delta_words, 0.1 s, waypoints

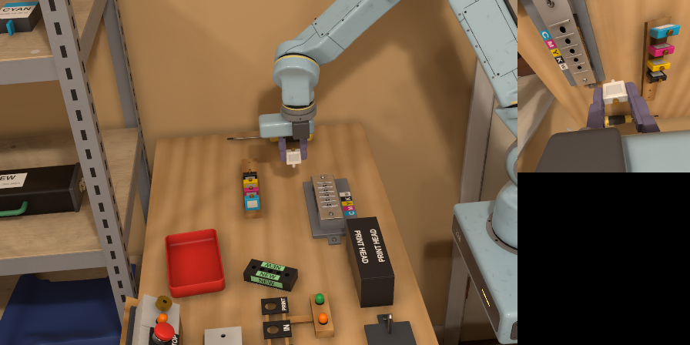R 33 781 1182, 0 100 0, -100 0 -5, 28. Base. Camera 1755, -4 57 82, 100 7 0

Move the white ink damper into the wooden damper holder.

R left 56 down 10 away 39 tipaway 0 close 27 B500500500
